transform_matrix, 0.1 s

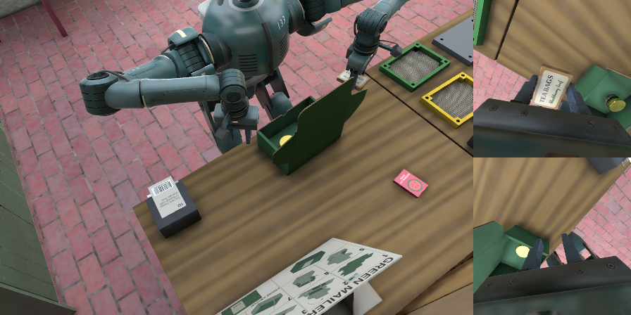R 319 -213 174, 0 0 -100, -63 -78 0, 38. L 309 221 141, 0 1 -100, 40 -92 -1, 57. Base. Camera 839 -442 957, -50 20 -84, 51 86 -9
right matrix: 0.776 -0.631 -0.005 0.319 -0.631 -0.776 -0.002 -0.213 -0.002 0.004 -1.000 0.174; gripper: 0.038
left matrix: 0.917 0.398 -0.002 0.309 0.398 -0.917 0.006 0.221 0.000 -0.006 -1.000 0.141; gripper: 0.057
base: 0.000 0.000 0.000

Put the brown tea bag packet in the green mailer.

right matrix: 0.776 -0.631 -0.005 0.319 -0.631 -0.776 -0.001 -0.213 -0.003 0.004 -1.000 0.173
left matrix: 0.959 0.284 -0.008 0.304 0.284 -0.959 0.000 0.157 -0.007 -0.003 -1.000 0.142; gripper: 0.053
